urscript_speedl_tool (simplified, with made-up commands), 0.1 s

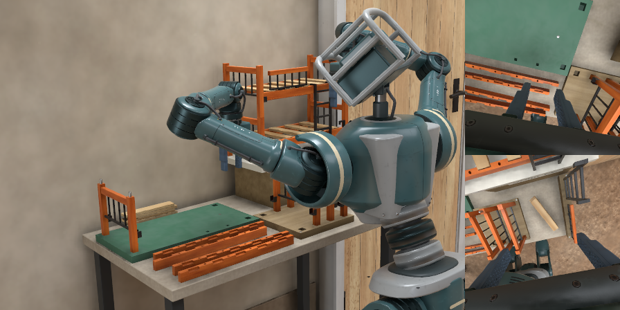R 345 284 1878, 0 100 -1, 79 0 61, 110. L -18 428 1688, -1 100 -1, 79 1 61, 40. Base. Camera 1406, -1 23 97, 100 4 0

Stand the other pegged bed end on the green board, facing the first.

right: speedl(in_tool([0.000, 0.000, 0.000, 0.00, 0.00, 0.00]), a=5)
right: rq_move(0)
left: speedl(in_tool([-0.072, 0.226, -0.010, 0.00, 0.00, 0.00]), a=5)
left: rq_move(161)
set_base([0.000, 0.000, 0.00])
